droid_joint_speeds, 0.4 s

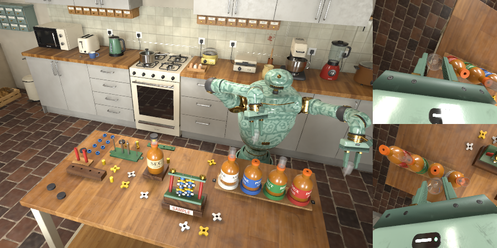R joints -20 138 60 98 146 -94 -122, 536 -220 368, 38 10 -92, 30 -95 2, 37. L joints 122 18 -86 46 -127 109 -13, 715 192 313, 37 -5 -93, -12 -99 1, 36. Torso joints 225. Base. Camera 1598 -607 1106, -84 2 -54, 1 100 2

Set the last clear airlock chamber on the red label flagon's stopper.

[-0.18, -0.12, -0.06, 0.28, -0.35, 0.33, 0.00, 0.76, 0.16, -0.02, 0.03, 0.43, 0.05, 0.18, 0.21, 0.76, 0.000, 0.000, 0.000, 0.000]
